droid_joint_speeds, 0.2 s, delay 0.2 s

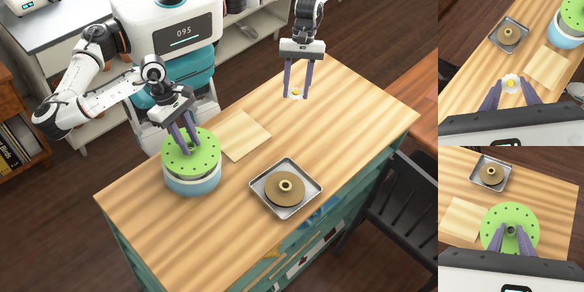R joints 86 46 -63 124 81 -97 53, 449 -144 138, 39 16 -91, 36 -93 -1, 32. L joints 104 68 -81 121 98 -82 19, 445 229 156, 34 -25 -91, -59 -81 0, 50. Torso joints 314. Base. Camera 1092 -429 1078, -51 30 -80, 50 86 0

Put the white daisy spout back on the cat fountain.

[-0.15, 0.04, -0.08, 0.06, -0.18, 0.11, 0.01, 1.00, 0.00, 0.01, 0.00, 0.00, 0.00, 0.00, 0.00, 0.69, 0.000, 0.000, 0.000, 0.00]
